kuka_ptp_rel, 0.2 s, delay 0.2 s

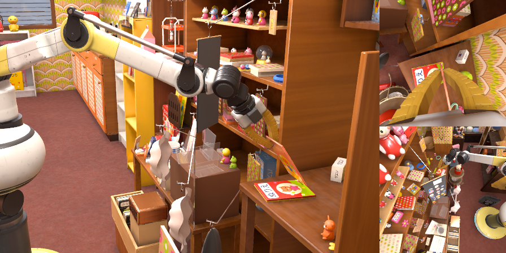R joints 82 71 110 26 60 -129, 255 -886 866, 45 -44 -78, 48 -61 63, 2. Torso joints 71. Camera -899 -1091 1295, 88 36 -31, 38 -92 0

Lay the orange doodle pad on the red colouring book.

PTP_REL {A1 0.37, A2 0.67, A3 3.31, A4 0.19, A5 0.20, A6 -0.38}
GRIP(0.0)
